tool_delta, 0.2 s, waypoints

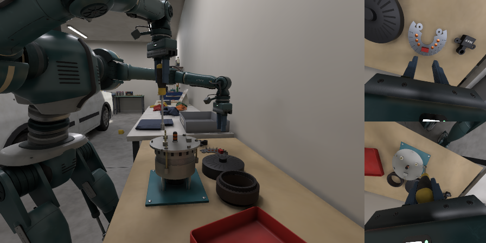R -69 -24 627, 0 100 1, -67 -1 74, 29. L 187 193 836, 0 100 0, -23 0 97, 38. Base. Camera 327, 0 19 98, 100 0 0

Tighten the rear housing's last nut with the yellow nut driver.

R500495501500500500471 L500500500
